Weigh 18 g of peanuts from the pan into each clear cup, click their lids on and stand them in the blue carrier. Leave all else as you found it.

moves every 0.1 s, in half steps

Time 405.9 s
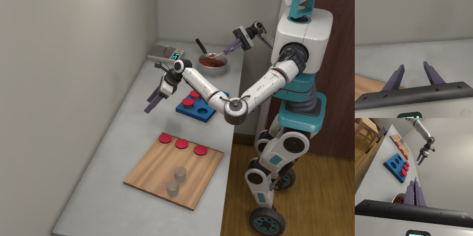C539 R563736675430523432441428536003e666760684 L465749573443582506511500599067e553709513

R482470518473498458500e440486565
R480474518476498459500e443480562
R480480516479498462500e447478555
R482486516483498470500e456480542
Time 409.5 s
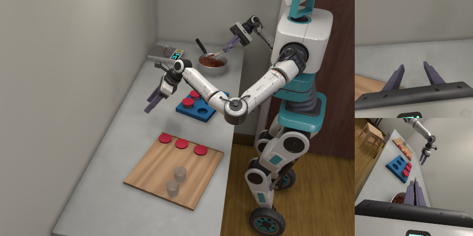C539 R563734678437530428431436534003e660758693 L465749573443582506511500599067e553709513

R477474513480490452500
R475478514483492455500e438458574
R479484512485494463500e456458565
R482488509487496470500e467466545
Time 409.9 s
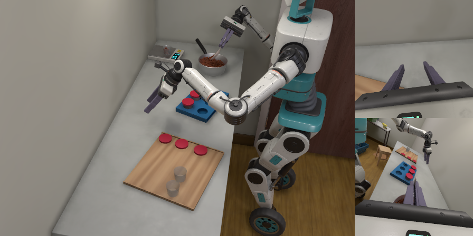C539 R558730681453538420413466535003e646749710 L465749573443582506511500599067e553709513

R487494506492498479500
R492498502495498489500
R498500501500500500500
R504500499503502510500
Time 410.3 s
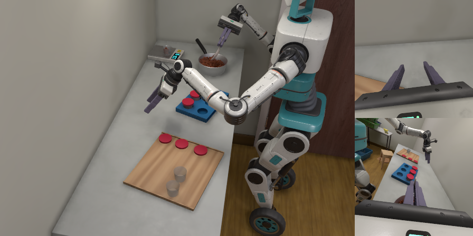C539 R556729681456538419411472535003e643746713 L465749573443582506511500599067e553709513

R513504494507504517500
R518508491509504524500
R522514489514506535500
R523520487517508543500
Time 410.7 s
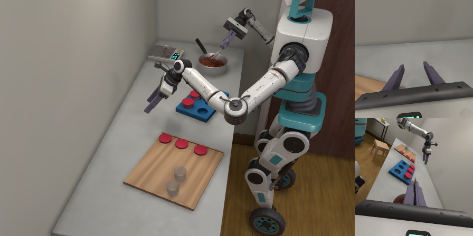C539 R560731679444534424421450535003e652751708 L465749573443582506511500599067e553709513

R523524487518508547500e572540425
R519528488518510549500e568536411
R513532488520510546500e565526408
R509532489519508544500e554516413
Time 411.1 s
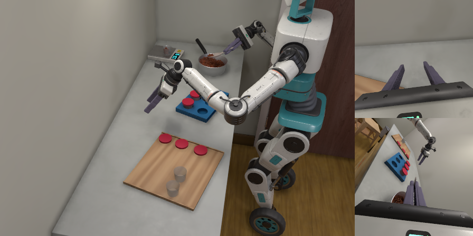C539 R564738677429521433447421531003e667758689 L465749573443582506511500599067e553709513

R506530492518506539500e539510426
R503526495513506530500
R501518498508504519500
R499510498505502511500
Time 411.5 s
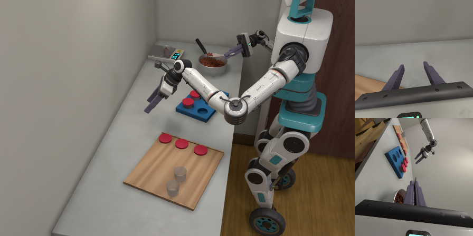C539 R565743676423512437466410526003e674760676 L465749573443582506511500599067e553709513

R499504498504500505500
hold
hold
hold
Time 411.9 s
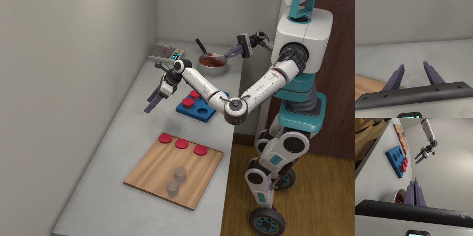C539 R565743676423511438467409525003e674760675 L465749573443582506511500599067e553709513

hold
hold
R501496502499500498500
R501492502498498492500
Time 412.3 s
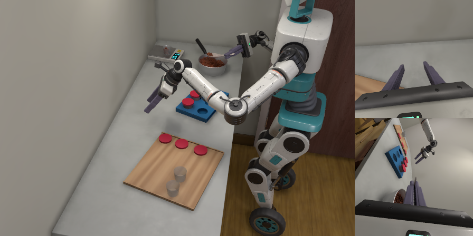C539 R565742676423512437465410525003e674760676 L465749573443582506511500599067e553709513

R501488502496496485500
R499482504494494479500
R498476507489492470500
R496472507487490462500
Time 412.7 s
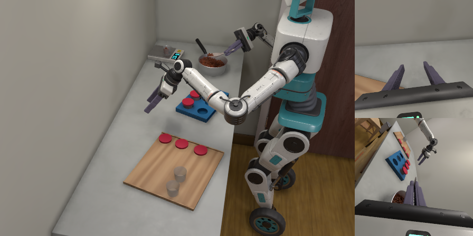C539 R565738677430522432447420528003e670759686 L465749573443582506511500599067e553709513

R490470509486488458500
R486470510485486454500e426470588
R482474511486486452500e418464582
R479476512486488452500e419458572
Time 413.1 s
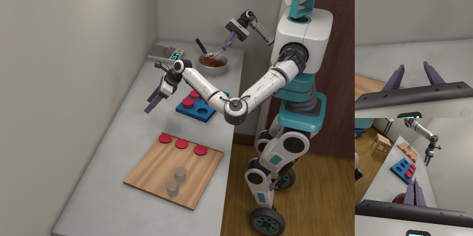C539 R562733679446535424423443529003e655752706 L465749573443582506511500599067e553709513

R477480513487490456500
R476482511488490460500e439450553
R479488508490492465500e456450550
R481492508493494475500e472456541
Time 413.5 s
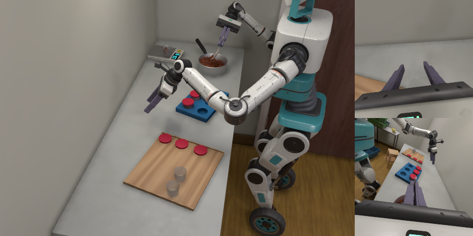C539 R557729681466542416407475525003e641741718 L465749573443582506511500599067e553709513

R487496506493496483500e483470528
R492498502495498491500e492482517
R500500500500502500500
R506500498503504510500
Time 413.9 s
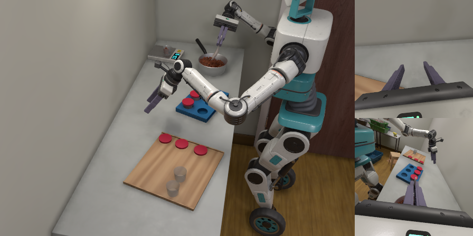C539 R555728682469542415405480525003e639737722 L465749573443582506511500599067e553709513

R513504496506506519500
R519508492508508527500
R522514489511510536500
R524518489511512545500
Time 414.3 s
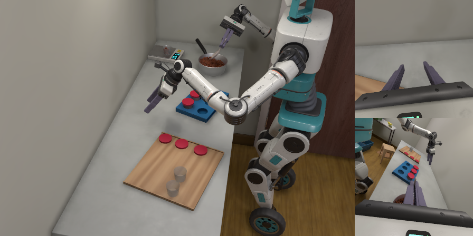C539 R560731680453539421415456529003e651743719 L465749573443582506511500599067e553709513

R523522487513514550500e589550434
R521526488515514552500e585550415
R517530487515514550500
R511532488514514548500
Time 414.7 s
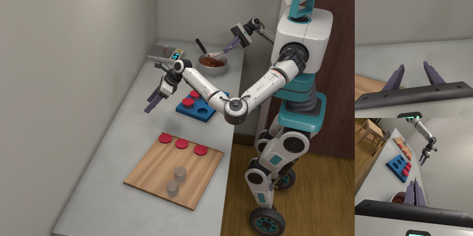C539 R564736678434526429438428531003e670753702 L465749573443582506511500599067e553709513

R506528492512512540500
R502524493511510530500
R500516494508506521500
R499510498504504513500
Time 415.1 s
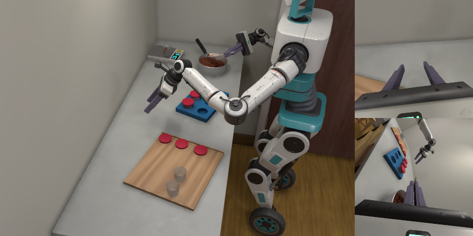C539 R564741676424513437462412529003e679757686 L465749573443582506511500599067e553709513

hold
hold
hold
R499500498
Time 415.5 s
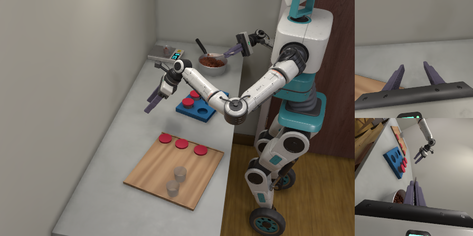C539 R564741676423512437463412529003e679757685 L465749573443582506511500599067e553709513

hold
hold
R492498502501502502500
R480498504501504502500
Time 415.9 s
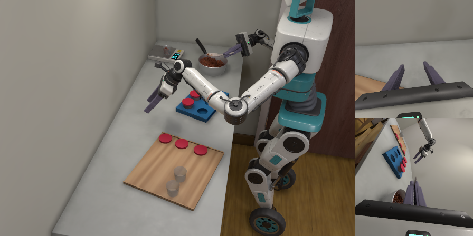C539 R563741676422512438464411529003e679757685 L465749573443582506511500599067e553709513

R458498506500510500500
R438498510502516499500e458512493
R421496515502520499500e445514489
R406496519500524500500
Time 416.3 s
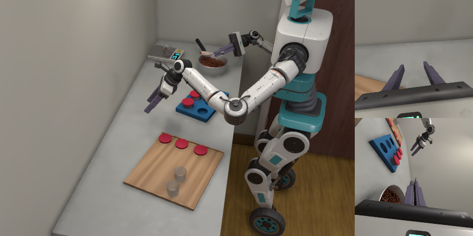C539 R551741678417512446467411532003e670759684 L465749573443582506511500599067e553709513

R398494521500526500500
R396494522502526499500
R397496524502528499500
R397496526502528501500
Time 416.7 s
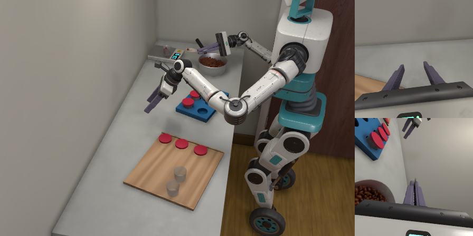C539 R528740683408512463473411537003e654761681 L465749573443582506511500599067e553709513

R395494526502526501500
R393494527500526500500
R394496531500528500500
R394496531502528499500
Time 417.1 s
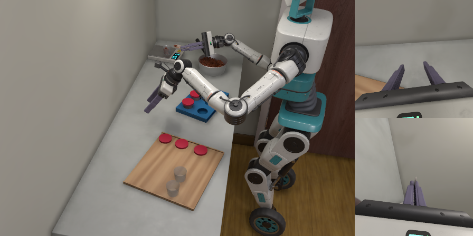C539 R505738689402511481482411541003e635758675 L465749573443582506511500599067e553709513

R403494531497524497500
R415492531490522495500
R442490531477514492500e441468492
R471486529464506490500e460476514
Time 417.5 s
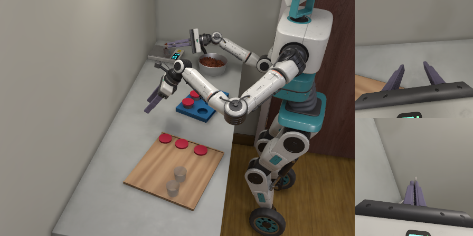C539 R487736695401514494485415551003e619751671 L465749573443582506511500599067e553709513

R489484532457502488500e472482533
R493482533457502488500e476480538
R492480531459500489500
R492476531462500490500
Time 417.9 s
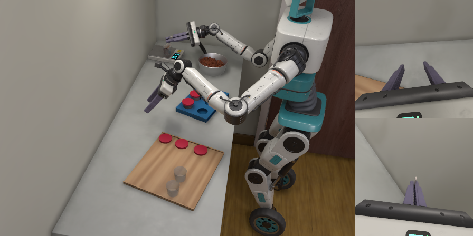C539 R484731703403521489478440577003e613746678 L465749573443582506511500599067e553709513

R491476534464500490500
R492474536464500490500
R490474538462502490500
R490476538461502488500
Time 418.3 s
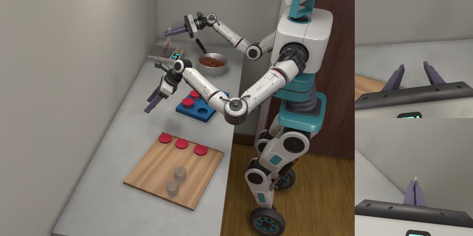C539 R482726710404524484476463590003e605739683 L465749573443582506511500599067e553709513

R489480541463500488500
R490482543464500490500
R490486543462500490500
R490490543462500490500
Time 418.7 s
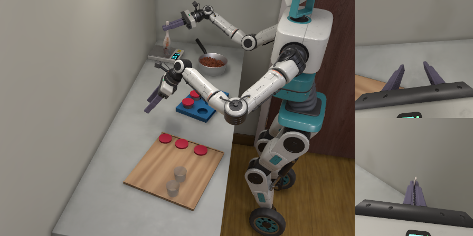C539 R480723719406526476473493596003e599729691 L465749573443582506511500599067e553709513

R489494541466502491500
R491498534468502491500
R493500527473500493500
R494500523479500494500
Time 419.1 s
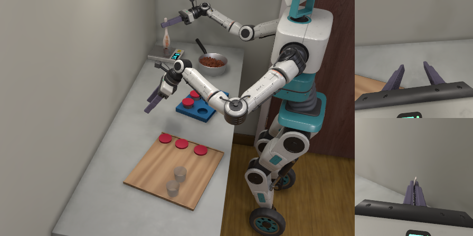C539 R478722727408525469474520594003e596719699 L465749573443582506511500599067e553709513

R496500516486500496500
R498500509491500498500
R499502504
hold
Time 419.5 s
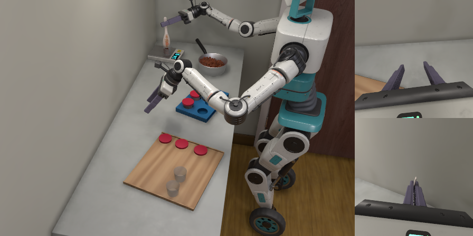C539 R477722729408524468474526593003e596715702 L465749573443582506511500599067e553709513

hold
hold
R501496496504500501500
R503490489511500501500
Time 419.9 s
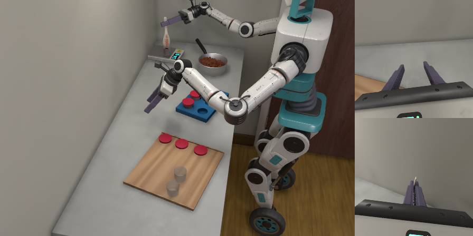C539 R477721728408525468474524594003e596716702 L465749573443582506511500599067e553709513

R506484477518500505500
R509478468527500507500
R510474462531500508500
R515476458534500509500
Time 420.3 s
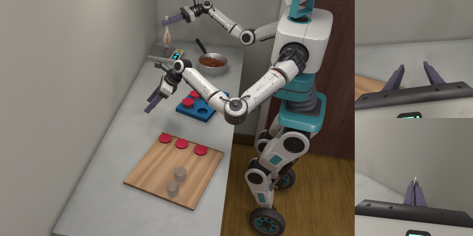C539 R479717722407526474474506596003e597723696 L465749573443582506511500599067e553709513

R533482451532494511500e517548460
R557488446528488511500
R583496442519482509500
R605504438512474507500
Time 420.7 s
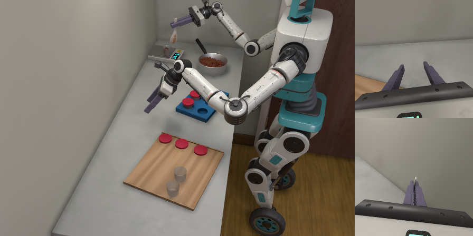C539 R494714709408525471466482592003e604736688 L465749573443582506511500599067e553709513

R616506439508472506500
R618506441508470506500e555548490
R618508441508470506500e554542491
R619508442510470505500e554538493
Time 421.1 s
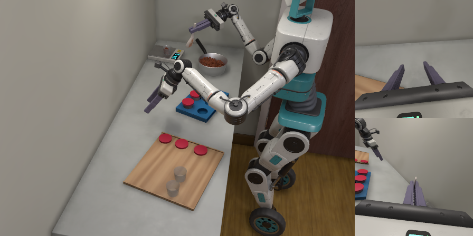C539 R520716696414523454449474582003e616747685 L465749573443582506511500599067e553709513

R619508444510470505500e555534494
R619508444508470506500e561532501
R620510446508470506500e586532525
R618510449508470506500e599526540
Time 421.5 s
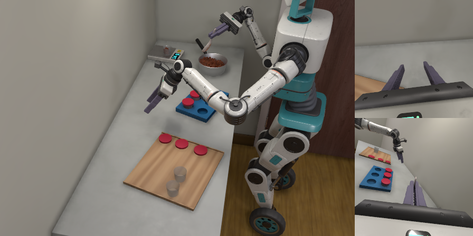C539 R546718684424523440435466568003e632755686 L465749573443582506511500599067e553709513

R609510453502472499500e591516540
R591512463495476491500e576506538
R555516480483484478500e558494548
R520520498474490468500e530490545
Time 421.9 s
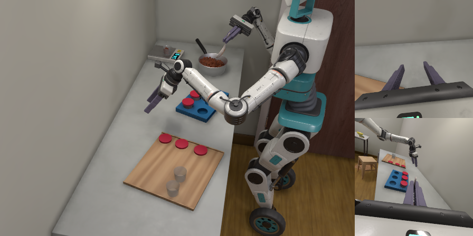C539 R562721677436526428423478560003e649757694 L466749573443582506511500599067e553709513

R500530506474496468500
R492538509480500475500
R493548506490500486500
R497556503
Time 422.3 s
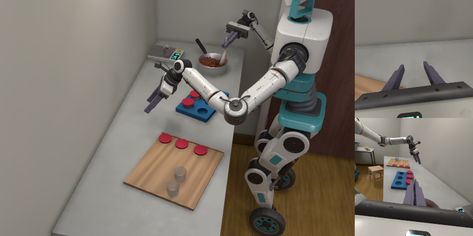C539 R561729678441526423420497560003e651756697 L465749573443582506511500599067e553709513

R497548503503502503500
R497536503506502507500
R499522502513500515500
R500516500519500524500e512508478
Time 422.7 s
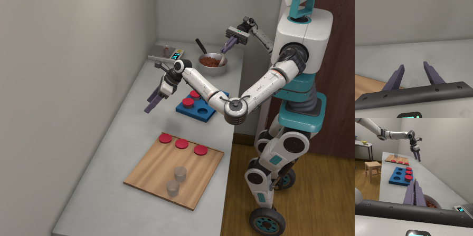C539 R561737679439526425421486560003e655758693 L465749573443582506511500599067e553709513

R500516500523500529500e515508473
R500516500523500529500e517508474
R495518504520500525500
R490516507515500523500
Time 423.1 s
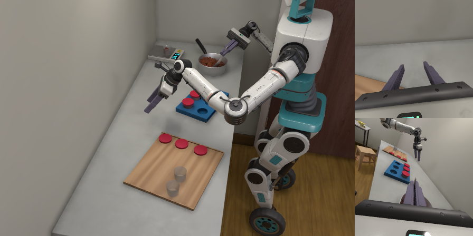C539 R560741679433524429427461556003e658759688 L465749573443582506511500599067e553709513

R483512513511500516500
R478510519510500512500
R475510520509500510500
R473508520507500508500
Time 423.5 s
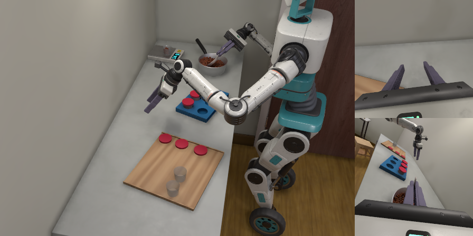C539 R556743683432523431430452553003e656759688 L465749573443582506511500599067e553709513

R476498519504498499500
R480488516499496490500
R481476512499490482500
R485464506500484477500
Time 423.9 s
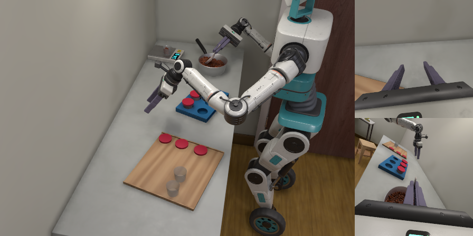C539 R550740686438529427423458548003e649756696 L465749573443582506511500599067e553709513

R499454496508478479500
R515456487516476489500e472458567
R530478481519488515500e526492524
R541504478518502539500e573532464
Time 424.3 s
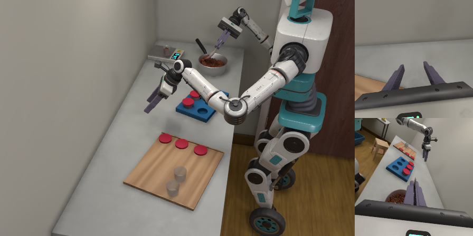C539 R554733683446537424419451534003e644750708 L465749573443582506511500599067e553709513

R545520474518510553500e597550424
R540526474521510556500e597544405
R533530476520508555500e585532398
R525530478518508549500e569520401
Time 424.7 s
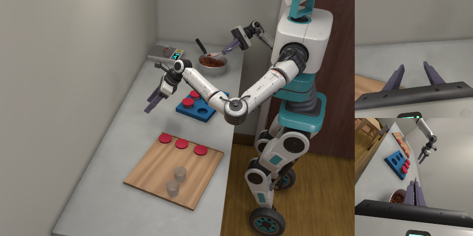C539 R563739678428521433449419529003e665759688 L465749573443582506511500599067e553709513

R518528484516508541500e550510415
R512522490513506532500e533502434
R506516492508502521500
R503510495506500513500
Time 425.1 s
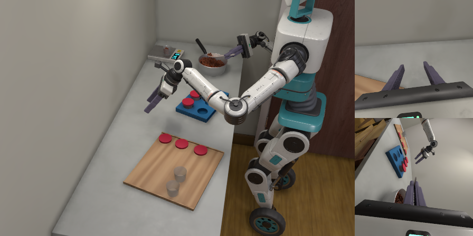C539 R565744676423510438469408524003e673760674 L465749573443582506511500599067e553709513

R501504498
hold
R500500500
hold
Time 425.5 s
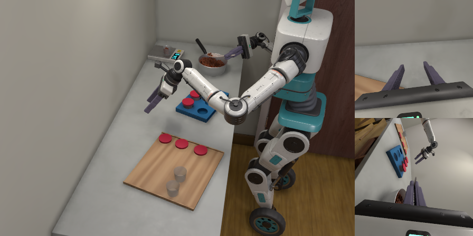C539 R565744675422510438470407523003e673760673 L465749573443582506511500599067e553709513

hold
hold
hold
hold
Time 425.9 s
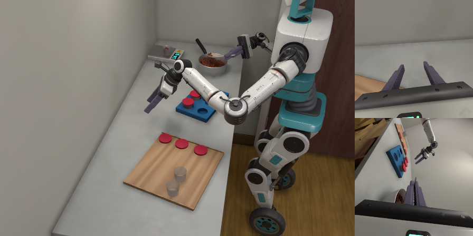C539 R565744675423510438470407523003e673760673 L465749573443582506511500599067e553709513

R500496500498502499500
R500490500494502493500
R502484499489500484500
R500476500483498478500
